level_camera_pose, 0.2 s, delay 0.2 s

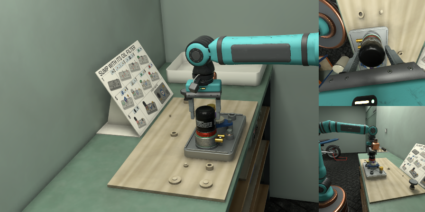R 94 634 1306, 0 100 0, -98 0 21, 74. Camera 788, -4 41 91, 100 10 0
R523658576500600500402500521074

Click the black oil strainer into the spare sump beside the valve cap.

R523653577500600500402500522074
